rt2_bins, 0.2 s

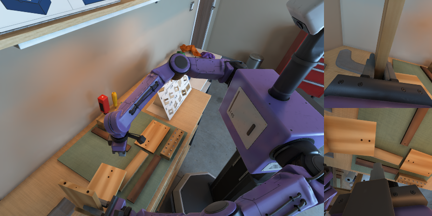R 599 -10 199, 0 0 -100, -12 -99 0, 0. L 711 172 166, 92 -40 0, -40 -92 0, 20. Base. Camera 534 392 874, -15 -70 -70, -99 12 9

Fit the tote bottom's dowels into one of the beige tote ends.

0 128 128 128 128 128 128 254 128 128 128 128 128 128 251 128 128 148
